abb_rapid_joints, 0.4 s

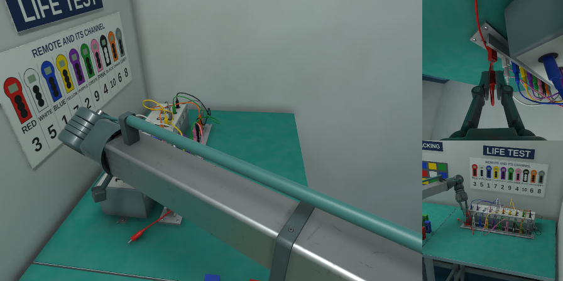R joints -62 91 259 259 -34 -101 102, 604 770 105, 41 -40 -82, 70 72 -1, 10. Torso joints 579. Base. Camera 120 570 538, 83 15 -53, 15 -99 -4
MoveAbsJ [-61.8,91.3,258.9,258.9,-33.9,-100.6,102.3], vmax, fine, tool0;
g_MoveTo 10.5;
Set_torso [578.9];
Set_base [0.0,0.0,0.0];

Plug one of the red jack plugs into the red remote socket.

MoveAbsJ [-61.8,91.1,258.6,258.6,-33.8,-100.2,102.5], vmax, fine, tool0;
g_MoveTo 0.4;
Set_base [0.1,-0.1,0.0];
